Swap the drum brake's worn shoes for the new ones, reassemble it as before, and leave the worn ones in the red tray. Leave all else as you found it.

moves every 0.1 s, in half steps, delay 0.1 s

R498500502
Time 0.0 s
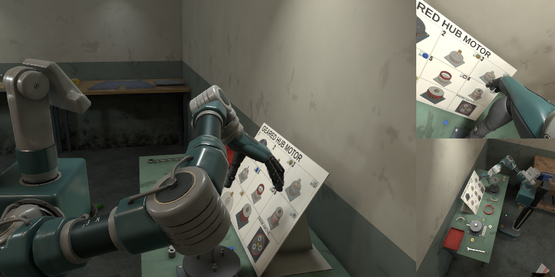C520 R524602438500600500600500506096t515488623i521606624m504606625r487607622l472604602e491573355

Rm500498500
Ri498500500m500481499r500489501l500498501
Ri496500500m500456485r500458494l502476507
Ri495500500m502446462r502437467l506446496
Rm502461457r503451448l507440468
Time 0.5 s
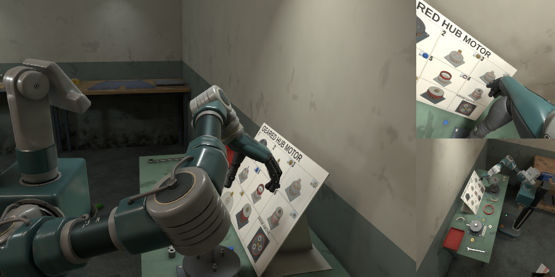C520 R524602438499600500600501506080t515488623i517606624m504560608r488560612l474575609e491573355

Ri498500500m502484470l505463455
Rl501490466
Rm500499494
Ri500499500m500500496r500501495l500501494
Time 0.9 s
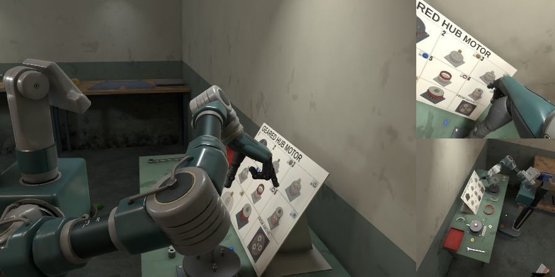C520 R524602438499600500600501506072t515488623i515605624m506544577r490539570l478538563e491573355

R498496502t500506501i500494501m500500497
R498494502t500511501i500489501
Rt500512501i500486498
Rt500511499i500486492
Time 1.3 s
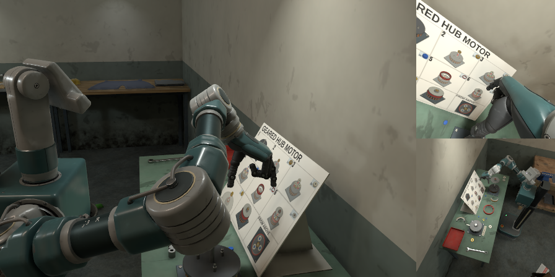C520 R524601438499600500600500506055t515498624i515593625m506544574r490540566l479539560e491572355

R498498502t500511493i500487484
Rt500513485i500489486
Rt500510484i501490491
Rt501508489i502490497
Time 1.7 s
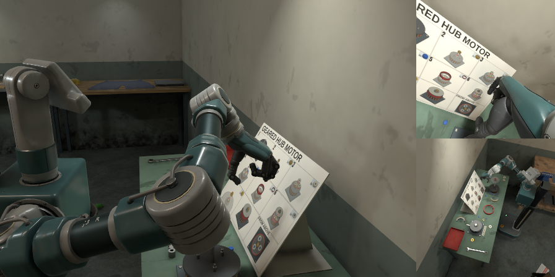C520 R524601438499600500600501506030t516514611i516576608m506544574r490540566l479539560e491572355

Rt501511495i501495499
R496500504t501510498i500495500
Rt500503500
R496498504
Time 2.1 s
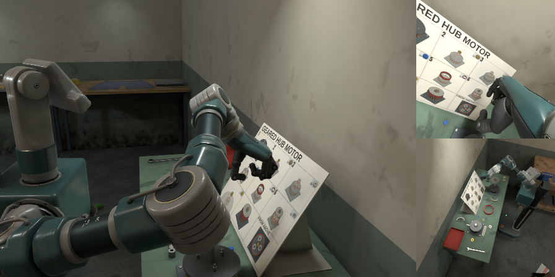C520 R524601438499600500600501506017t517525606i517568607m506544574r490540566l479539560e491572355

Rt500499500i500499500
Rt501503500
R498500502t500501500
Rt500504498i501494498m500500499r500500499l500501499
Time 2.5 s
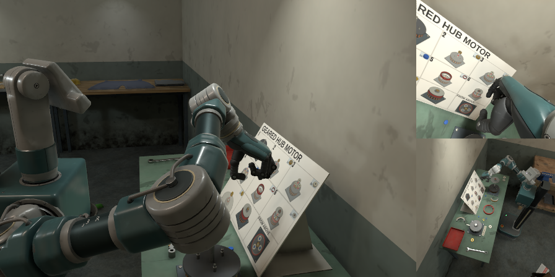C520 R524601438499600500600500506016t517525607i517568607m506544574r490540566l479539560e491572355

R498494502t500501500i500499500m501500500r500500499e500496500
R498482502t501506498i501494498m500500498r500500498l500500498e500484500
R498470502t500500501i499502501m500500501r500500501l501500501e502472500
R498462502r500500501e502462500
